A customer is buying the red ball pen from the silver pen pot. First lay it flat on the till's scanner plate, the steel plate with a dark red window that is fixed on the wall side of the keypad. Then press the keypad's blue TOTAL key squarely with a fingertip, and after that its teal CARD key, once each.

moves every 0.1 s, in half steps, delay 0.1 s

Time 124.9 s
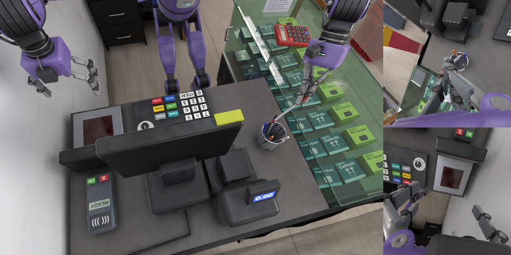C565 R411631340500600500403500476128e372598409 L585632339488586450425525562000e626585446

L402524502511482515500
L399526502509482516500e480496454
L399524502510482517500e475492452
L398522504510484517500
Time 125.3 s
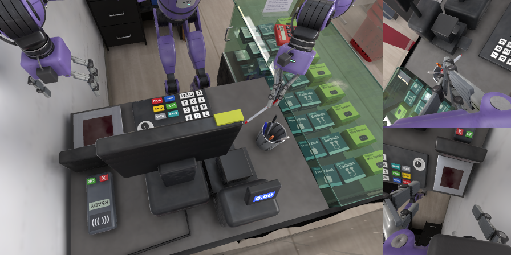C565 R411631340500600500403500476128e372598409 L562638339484588456415511552000e621584436

L398524504510484517500
L399526502510482517500
L399524502510482517500e463500444
L399522502509482516500e459496446
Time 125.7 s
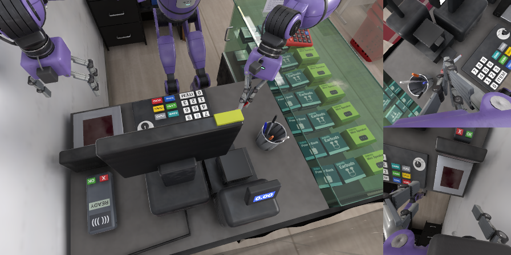C565 R411631340500600500403500476128e372598409 L540643340478589461408495540000e613585423

L399522502509482516500
L399526502510482517500
L399524502510482517500
L399524502510484517500e447508448
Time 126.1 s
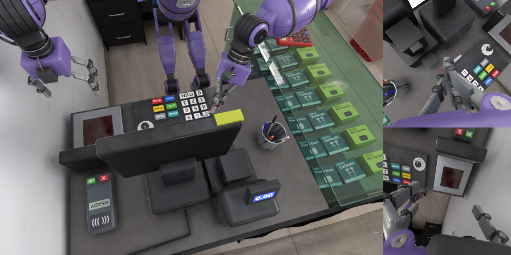C565 R411631340500600500403500476128e372598409 L517649341473589464405481525000e603586411

L399522502509484516500
L399522502509482516500
L401524504510482517500
L401524504510482517500e441516459
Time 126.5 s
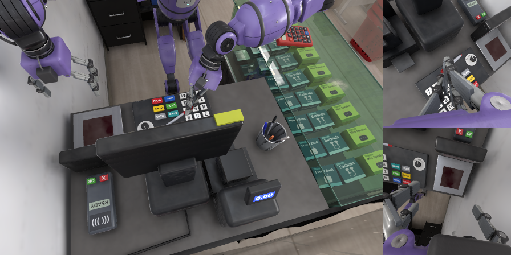C565 R411631340500600500403500476128e372598410 L494654342466589468406468510000e589589400

L399522502509482516500e438514462
L399522502509482516500e434518463
L398522501509482519500e434522466
L399524502510484517500e432524470
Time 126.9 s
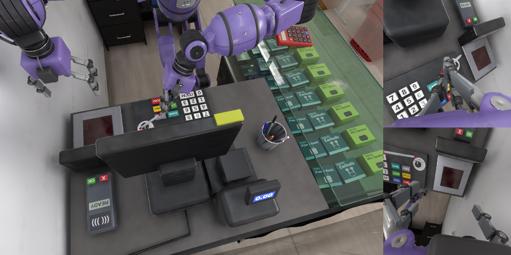C565 R411631340500600500403500476128e372598410 L472659343460586470410456494000e574593392

L399524502509484516500
L399526502509482516500
L399522502508482517500
L401522504508482517500
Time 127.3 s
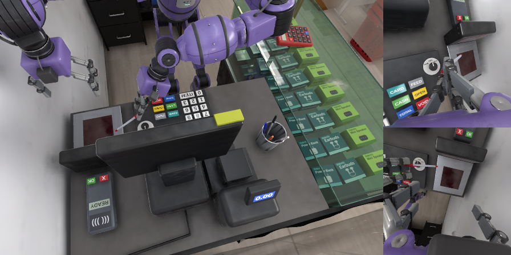C565 R411631340500600500403500476128e372598409 L449665343454584471418447479000e557600386

L399522502509482519500e421530488
L402524500509482516500
L412530496506486513500
L425538492505490512500
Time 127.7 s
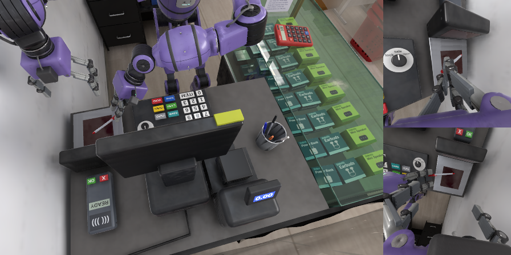C565 R411631340500600500403500476128e372598409 L427671344448580471428440464000e539607385

L444542486502494509500
L463546483
L481550488
L493552493
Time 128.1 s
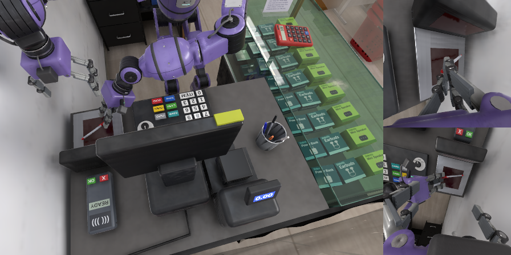C565 R411631340500600500403500476128e372598410 L417681342446579471431438461000e530616386

L503548497
L506542503500500500508e499516501
L504526502500500497500
hold
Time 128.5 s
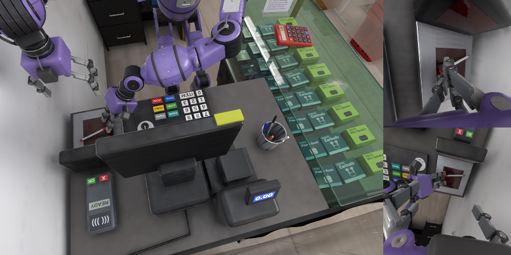C565 R411631340500600500403500476128e372598410 L418689342446578470432438462000e529620386

hold
hold
hold
hold
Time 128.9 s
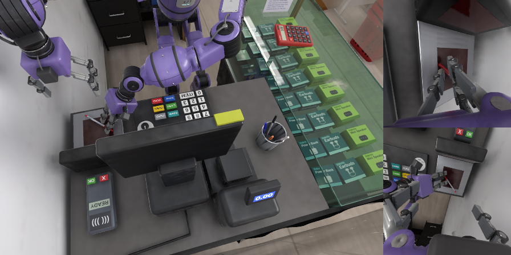C565 R411631340500600500403500476128e372598410 L418689342446579470431438462014e529620386

hold
L500478500
L504454502500500500517
L522444512503500494500
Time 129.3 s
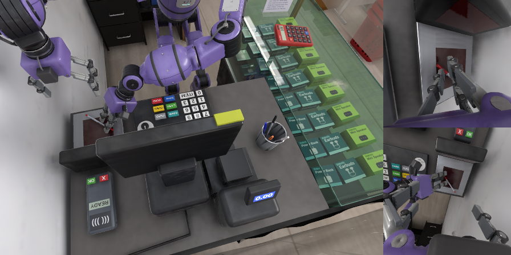C565 R411631340500600500403500476128e372598410 L418684342446579470431438462014e530617386

L543448526508500488540
L562454538509500483540
L578466548512500481540
L587480551515500478540e552450501
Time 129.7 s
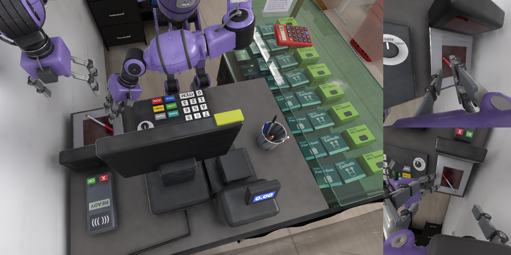C565 R411631340500600500403500476128e372598410 L431674349456586475425449458042e539606385

L588490552514500477528
L589502554512502478500
L589508554514502479500
L589510554514500479500
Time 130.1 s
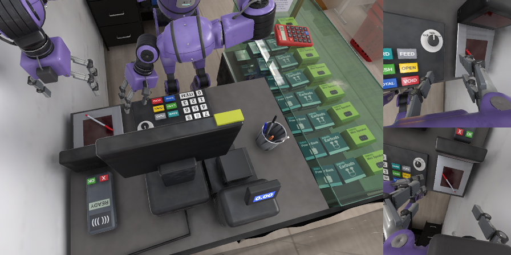C565 R411631340500600500403500476128e372598410 L451673361470594483418465455070e551599386

L587512554512500481500
L574520546511500482500
L559530535508500485500e524494505
L534538520506500492500
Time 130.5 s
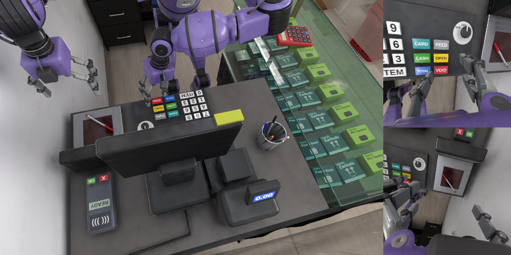C565 R411631340500600500403500476128e372598410 L467677371482598489415479452070e560597387

L511538506
L501526501
hold
hold
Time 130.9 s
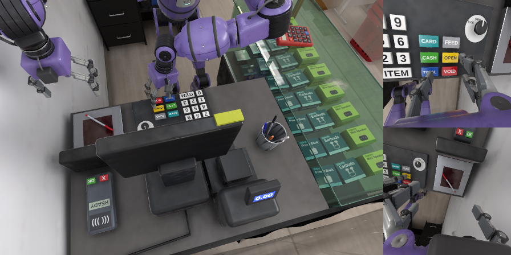C565 R411631340500600500403500476128e372598410 L469683371483598491414480452070e560599387

hold
L501510499
L503520497
L504524499
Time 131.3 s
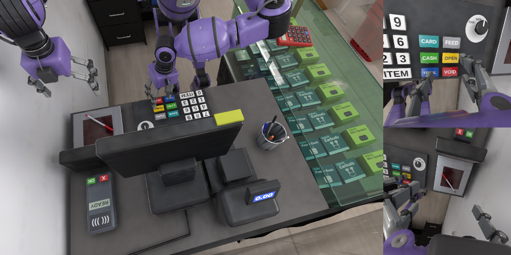C565 R411631340500600500403500476128e372598410 L469685371483598491414481452070e560601387

L503522500
L500514500
L500502500
L500482500
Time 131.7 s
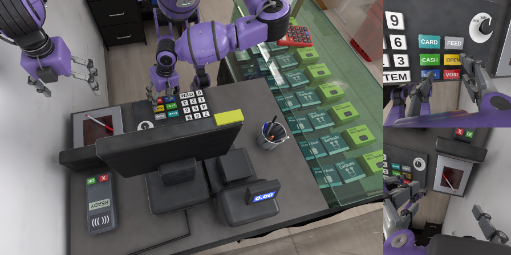C565 R411631340500600500403500476128e372598410 L470687371483598491414481452070e560602387

L502464493500500500500
L509464465
L516476434
L521488422e503500500
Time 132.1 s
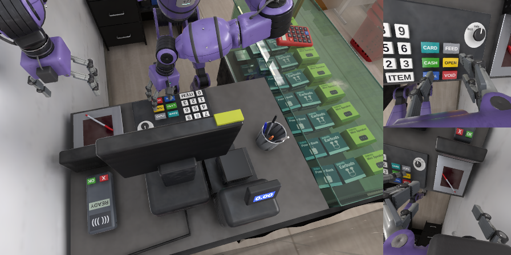C565 R411631340500600500403500476128e372598410 L471680364483598491414481452070e561600387

L521500427e499506499
L514512450e499510499
L504518475e496510498
L502516493e499512499
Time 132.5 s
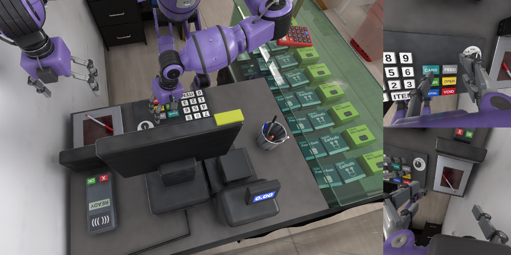C565 R411631340500600500403500476128e372598410 L474682352483598491414481452070e561602387

hold
hold
hold
L500508500
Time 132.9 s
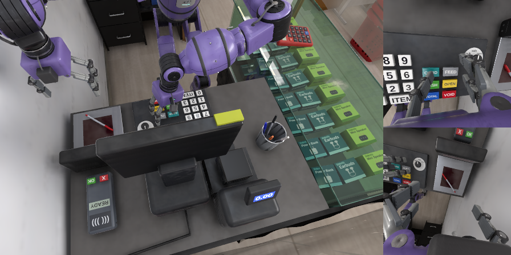C565 R411631340500600500403500476128e372598409 L474683352483598491414481452070e561602387

L500518500
L500522500
L499520499
L500514500
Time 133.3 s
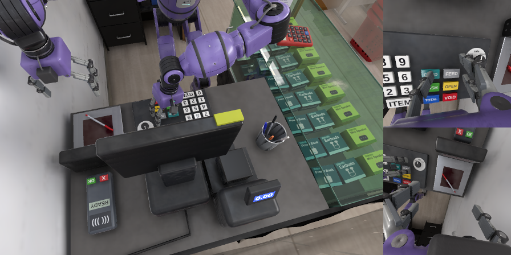C565 R411631340500600500403500476128e372598410 L474687352483598491414481452070e561605387

L500502500
L500482500
L500456500
L508430500
